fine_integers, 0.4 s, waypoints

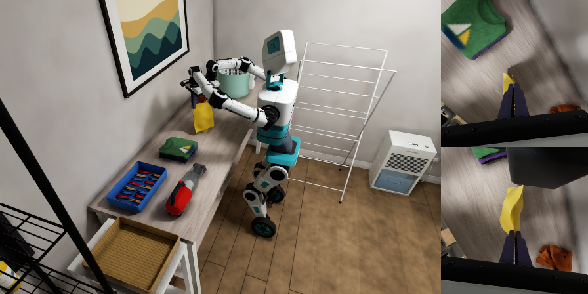R 504 18 226, 14 -5 -99, 88 -46 15, 4. L 565 134 228, 14 -7 -99, 88 -45 16, 3. Base. Camera -154 1512 1111, 28 -73 -62, -93 -36 0
50429,1802,22615,25854,15679,1497,402,56513,13358,22791,25643,15640,1189,317,0,0,0

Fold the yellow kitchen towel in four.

53253,1498,22576,23941,17969,2123,0,56714,14080,22637,23736,17902,1801,608,-12,0,1
